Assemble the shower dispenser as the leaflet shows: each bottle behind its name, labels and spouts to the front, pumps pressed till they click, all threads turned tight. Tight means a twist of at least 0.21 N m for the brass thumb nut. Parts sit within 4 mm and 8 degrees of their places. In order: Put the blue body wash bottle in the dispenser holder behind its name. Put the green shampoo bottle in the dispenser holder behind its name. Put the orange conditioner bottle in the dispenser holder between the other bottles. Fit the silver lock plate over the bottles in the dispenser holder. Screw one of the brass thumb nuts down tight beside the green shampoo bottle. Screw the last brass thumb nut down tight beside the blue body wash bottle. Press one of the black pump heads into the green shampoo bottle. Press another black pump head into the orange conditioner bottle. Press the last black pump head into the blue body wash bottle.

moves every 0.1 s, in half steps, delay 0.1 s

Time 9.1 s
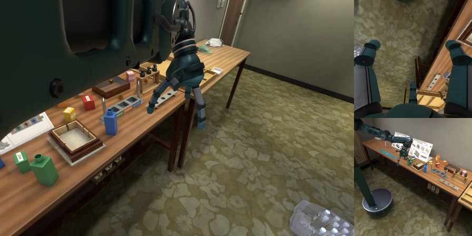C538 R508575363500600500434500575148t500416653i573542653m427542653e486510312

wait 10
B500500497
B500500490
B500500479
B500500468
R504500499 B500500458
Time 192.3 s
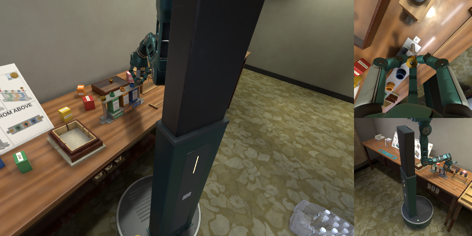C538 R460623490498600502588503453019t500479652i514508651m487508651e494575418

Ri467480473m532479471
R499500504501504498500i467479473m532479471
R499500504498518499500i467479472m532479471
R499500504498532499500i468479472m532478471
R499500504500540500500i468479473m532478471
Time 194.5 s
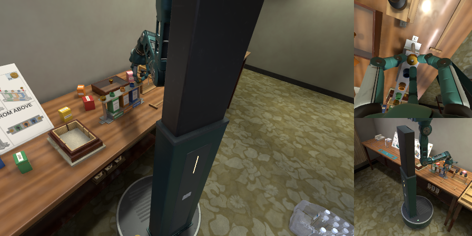C538 R460619491498600502571502429026t500475652i517510651m483510651e494575416

R518468562497494497500t500499501i504502501m496502501
R526470586499496497500
R532476604i503502501m497502501
R536480612500498500500m498501501
R538486614501496498500
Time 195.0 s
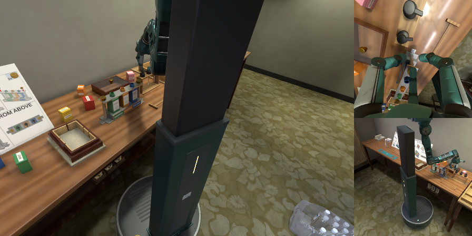C538 R466611511500600500573500432033t500475653i521512652m479512652e491572434

R536492614503496499500
R535496609503496499500
R535498603502494501500
R528502584502492501500
R523506562500492500500
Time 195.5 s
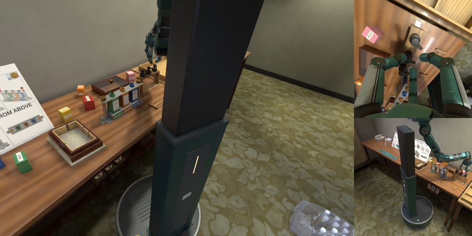C538 R476610541500600500577500436034t500475653i522513652m478513652e492559464

R513512533500494500500
R506514514500496500500
R499512502
hold
hold
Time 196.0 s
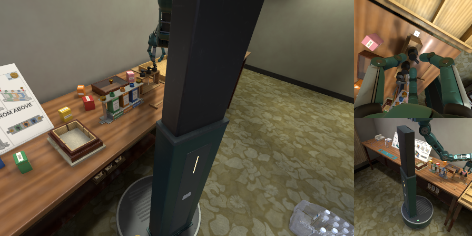C538 R477612546500600500579500439034t500475653i522513652m478513652e493555469

hold
hold
hold
hold
R499510497500492500500
R499520496500488500500
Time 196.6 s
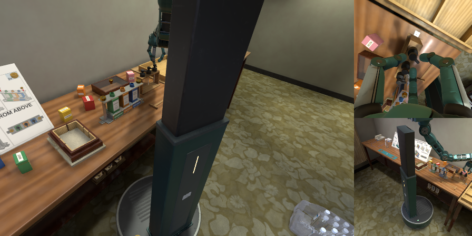C538 R477612546500600500579500439034t500475653i522513652m478513652e493555469

R501534498500490500500
R500544500t500503500i498499500m502499500
R502540501t500505500i496498500m504498500
R500528500t500505500
R500514500t500505500i496498500m504498500
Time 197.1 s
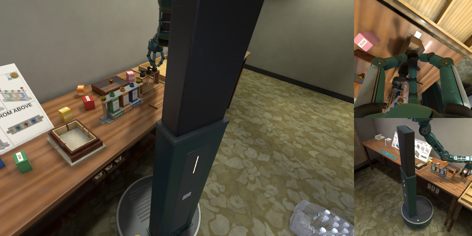C538 R477621545500600500583500444030t500477653i521512652m480512652e493554470

Rt500505500i496498500m504498500
Rt500500499i496498500m504498500
Rt500499500i496498500m504498500
Rt500498500i501500500m504498500
Rm505497500
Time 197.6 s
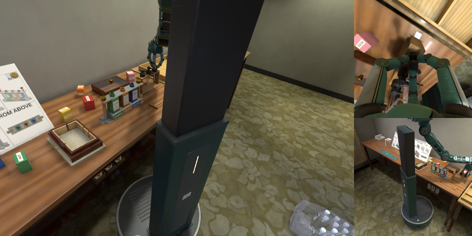C538 R477622545500600500583500444020t500481652i516509653m485509653e494554470

Rm505497500
Rm505497500
Rm505497500
Rm506497499
Rm506496499
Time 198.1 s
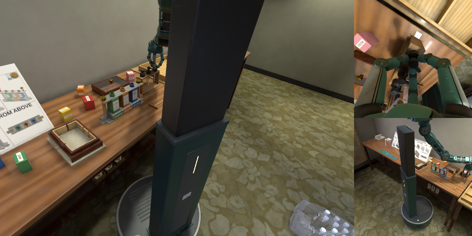C538 R477622545500600500583500444019t500480652i518510653m489506654e494554470

Rm507496499
Rt500503499i496498498m506497497
Rt500506497i491495496m509495493
Rt500509496i488493494m512493491
hold
hold
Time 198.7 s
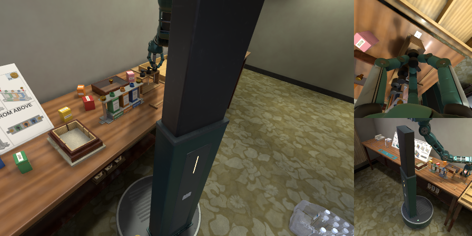C538 R477622545500600499583500444016t500483651i518510652m491505653e493554470

R499490504
R499472504
R499446502
R502424501
R500410500
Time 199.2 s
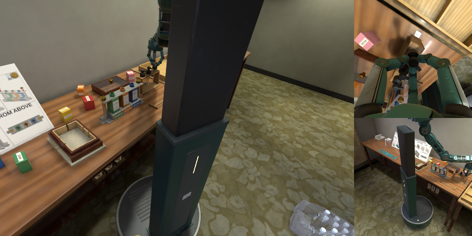C538 R477617545500600500583500444015t500483651i517510652m491505653e493555470

R498406499
R493408487503500499500
R486412471505498497500
R473422439506496495500
R462432415503494497500
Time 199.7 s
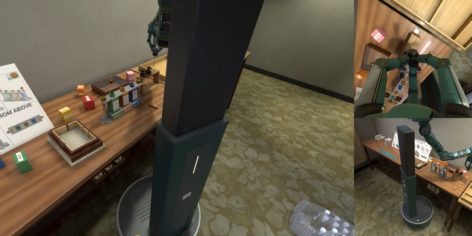C538 R476591542501600503583501445015t500483651i517510652m491505653e492557466

R451454395499492497500
R447474387496490501500
R444490384496486501500
R444500384494486500500
R444506384494484500500
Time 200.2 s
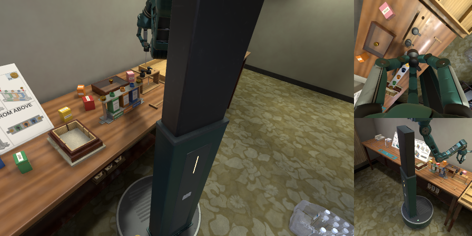C538 R463583514502600504588500452015t500483651i517510652m491505653e487566451

R445508382495482503500
R445510382495480503500
R445512382496478501500
R447516383497476501500
R447516383497474503500
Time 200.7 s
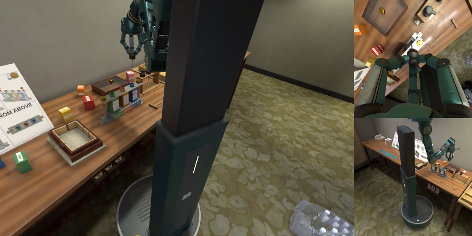C538 R450584487501600501594499466015t500483651i517510652m491505653e486572436

R448516385496474505500
R451518388498474506500
R459518403500480508500
R468518421501486509500
R480522452500494508500
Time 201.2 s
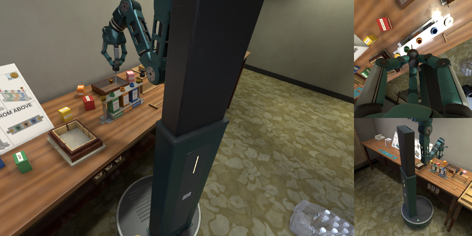C538 R437589458497600501599503487015t500483651i517510652m491505653e491574419

R490522478500500506500
R497516495
hold
hold
hold
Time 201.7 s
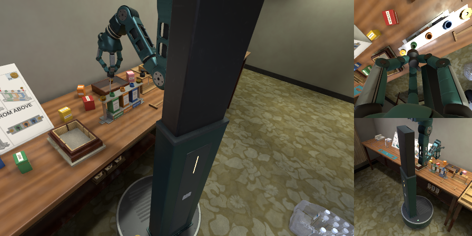C538 R435593451493600501599507489015t500483651i517510652m491505653e497575413

hold
hold
hold
R497498497500502494500
R494498492502504486500
R493498489503506484500
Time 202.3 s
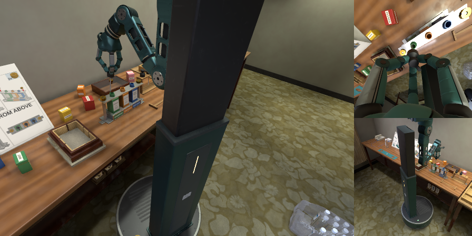C538 R434593451496600501599504488015t500483651i517510652m491505653e496575414

R492496491502506486500
R495496494501506490500
hold
hold
hold
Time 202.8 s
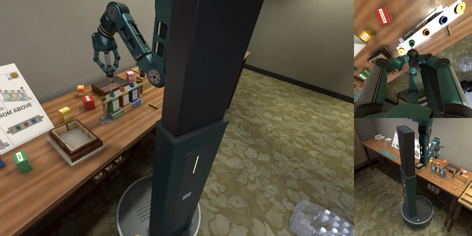C538 R433592449505600503599496484015t500483651i517510652m491505653e492574417

hold
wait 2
R503502499500498500500
R503506499500496500500
R503520499
R502536501
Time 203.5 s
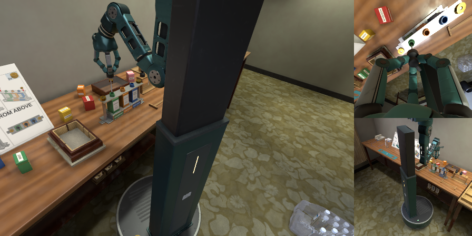C538 R434593449505600503599496486015t500483651i517510652m491505653e493575417

R500558500
R500576500
R500582500
R500576500501498503500
R500556500
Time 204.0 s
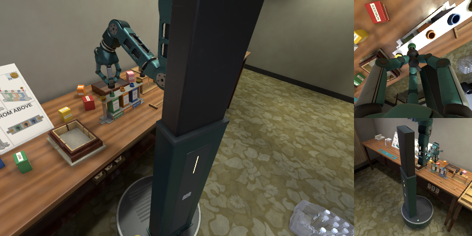C538 R434608449505600503599495486015t500483651i517510652m491505653e500574412

R500538500
R500518500
hold
hold
hold
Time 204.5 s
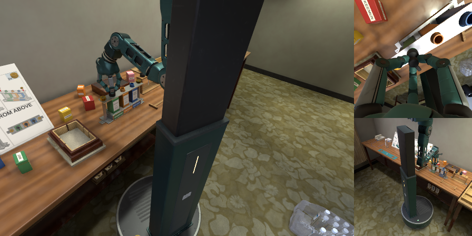C538 R434617449504600503599496487014t500482652i517510652m492505652e503574410

R500500500500502500500
R500502500
R500504500
R500508500
R500510500
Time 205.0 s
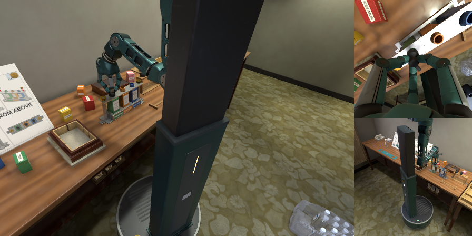C538 R434618449504600503599496486014t500482652i517510652m492505652e503574410

R503514499
R502518501
R500522500
R500526500
R500530500
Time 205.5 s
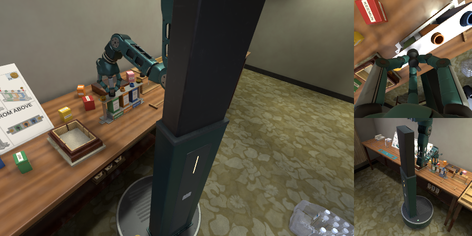C538 R434618449503600504599497486015t500482652i517510651m491505652e503574410

R500532500
R495502503500500500500
hold
hold
hold
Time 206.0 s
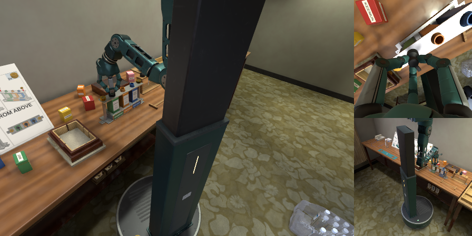C538 R433618449503600504599497486015t500482652i517510651m491505652e503574410

R500504500500500500500
hold
R497502501
R497498501
R500494500
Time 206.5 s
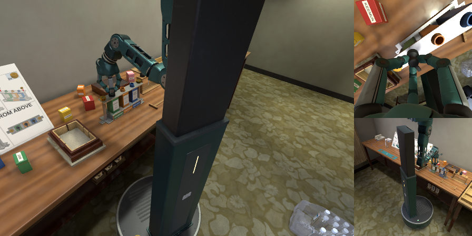C538 R433618449503600504599497486015t500482652i517510651m491505652e503574410

R500494500
hold
hold
R502498501t500504498i494496497m507496496
R503500499t500501500i499499500m501499500
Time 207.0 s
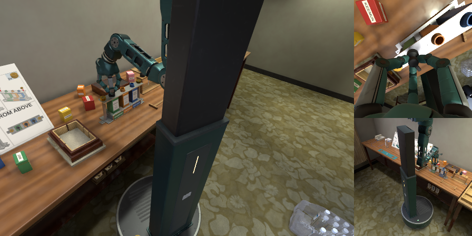C538 R433618449504600504599497486014t500482652i516509652m492505652e503574410

Rt500499500i501500500m499500500
R503500499t500498500i502501500m498501500
Rt500498500m497501500
Rt500497500i502501500m497502500
Rt500494500i505503500m492505500
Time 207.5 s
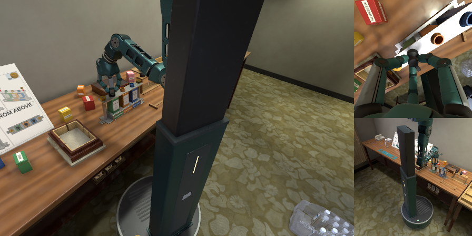C538 R434618449503600504599497486018t500480652i518511652m490506652e504574409

Rm489506500
R500488500t500497500i503501500
R500472500i500500501
R503456505497500501500m497502500
R505450512495502503500
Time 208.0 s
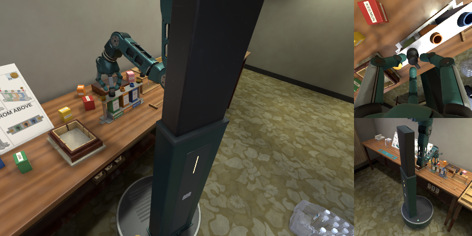C538 R434615449503600504599497486034t500474652i523513652m479512652e503574410

R513456538493506502500
R525470568493512502500
R538484598495518503500
R548494616497520501500
R552500623500518500500
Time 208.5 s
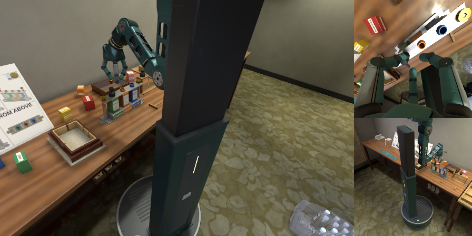C538 R439606462501600499598499478035t500474652i522513653m478513652e496575414

R553502626502516501500
R553504626503514499500
R553506626503510499500
R552508623503506499500
R553508624
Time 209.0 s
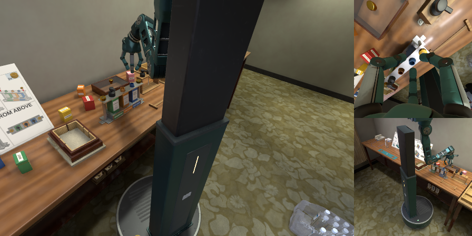C538 R454607498500600499594500465035t500474652i522513653m478513652e489572436

R554508622503498499500
R555510620504494499500
R549510605504488499500
R538510585502482501500
R525514554500484500500
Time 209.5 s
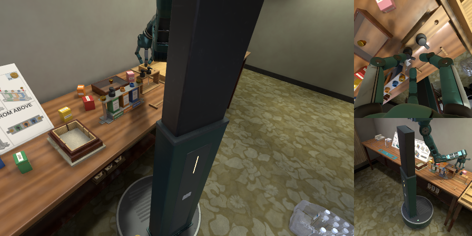C538 R466609525500600500595500468035t500474652i522513653m478513652e490564455

R513518527500488500500
R503516505500492500500
hold
R499502497500500500500
hold
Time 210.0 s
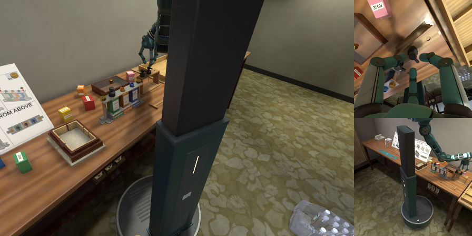C538 R469612533500600500598500478035t500474652i522513653m478513652e491560463

hold
hold
R500500500
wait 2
R500510500
R500524500500498500500
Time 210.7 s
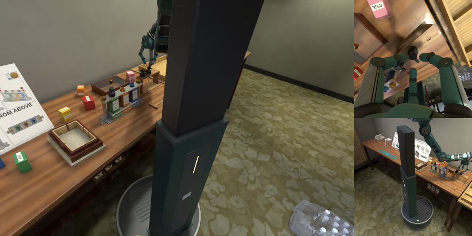C538 R469613533500600500597500478035t500474652i522513653m478513652e491560463

R500538500
R500542500t500502500i497498499m502499500
R500536500t500504500i495497499m504498500
R500524500i495497500
R500512500t500504500i496498500m504498500
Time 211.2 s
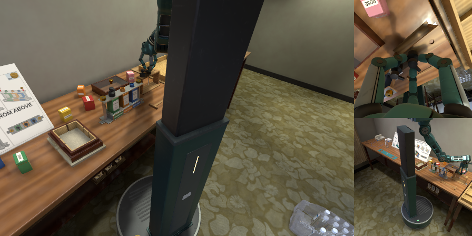C538 R469622533500600500598500479027t500478652i518510652m480511652e491559464

Rt500504500i496498500m504498500
Rt500504500i496497500m504498500
Rt500504500i496498500m504498500
Rt500504500i495497500m504498500
Rt500499500i495497500m505497500
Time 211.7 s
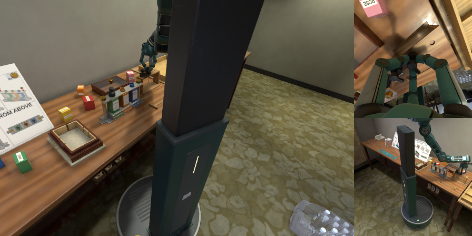C538 R469622533500600500598500479018t500482653i514508653m485509653e491559464

Rt500499500i495497500m505497500
Ri493496499m501499499
Rt500502499i497498498m503498498
Rt500505498i493496496m508496496
Rt500508496i489494493m512493494
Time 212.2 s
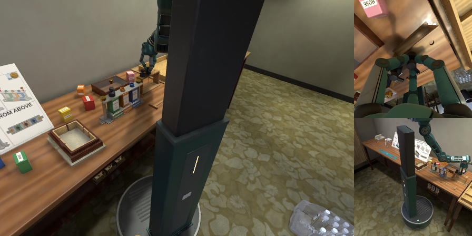C538 R469622533500600500598500479016t500481653i512507653m485509653e491559464

Rt500510496i487492493m515492493
R500502500i487492492
R498488499
R498468499
R499440502m514492492
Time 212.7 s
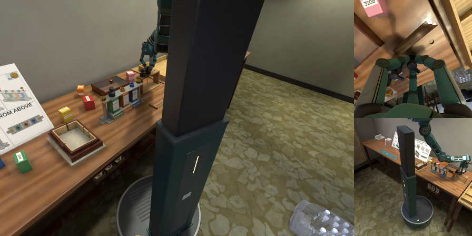C538 R469620533500600500598500479015t500483652i512507653m486508654e491559464

R500418500
R500404500
R497402495
R488404477503502499500
R479410454505504497500
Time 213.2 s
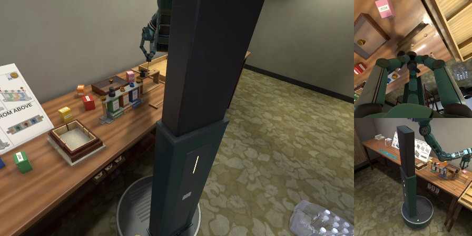C538 R469598532500600500598500478015t500483652i512507653m485508654e491559465

R468426421
R458446393501500498500
R453472376498496499500
R450492371496494501500
R450506373493492502500
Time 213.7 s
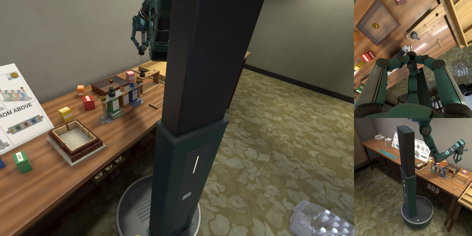C538 R460584508502600503598499478015t500483652i512507653m485508654e487565453

R452514374495492503500
R452518374495492503500
R453520374496492505500
R460522387498496508500
R469524406501500511500
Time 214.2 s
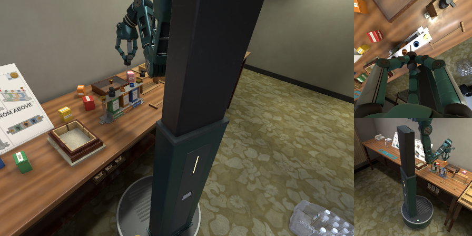C538 R447589473498600500599502485015t500483652i512507653m485508654e489574426

R480524443501504509500
R491522474500506506500
R497516495
hold
hold
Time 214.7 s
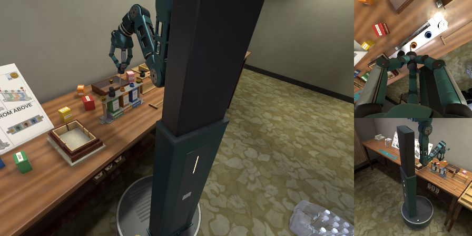C538 R444593465494600501598507482015t500483652i512507653m485508654e494575416

hold
hold
hold
hold
R500500500
hold
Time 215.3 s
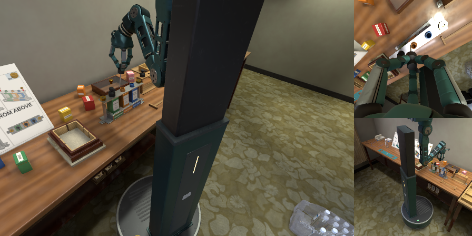C538 R444593465493600501598507482015t500483652i512507653m485508654e494575416

hold
R498498499498502493500
R496496501497506484500
R492496504496506480500
R494496505495506482500
R497498501497504489500
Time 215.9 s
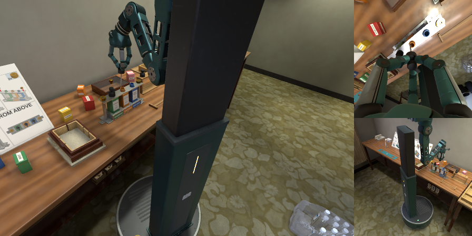C538 R443592465504600499598496479015t500483652i512507653m485508654e490574422

R500498500
hold
hold
hold
hold
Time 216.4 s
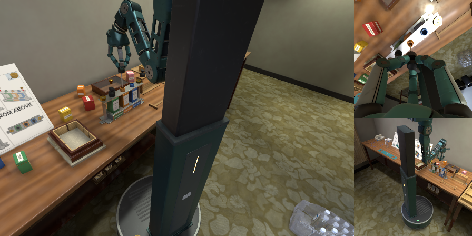C538 R443592465507600498597492478015t500483652i512507653m485508654e489574422

hold
R500502500
R500506500
R500520500
R500536500
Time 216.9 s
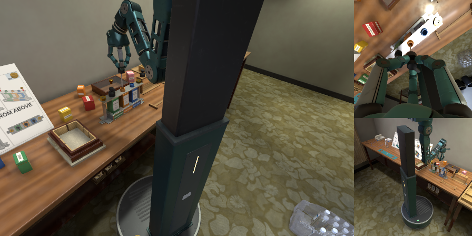C538 R443593466507600498597492478015t500483652i512507653m485508654e490574422

R500558500
R500574500
R501582498
R503576499500500500500
R500558500
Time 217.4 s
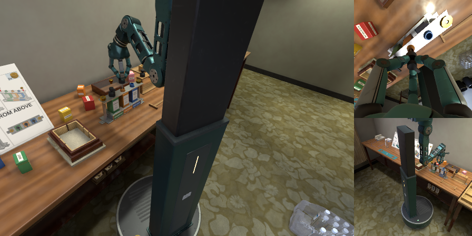C538 R443610465508600498597492478015t500483652i512507653m485508654e495575414

R499536502
R500518500
R500506500
hold
hold
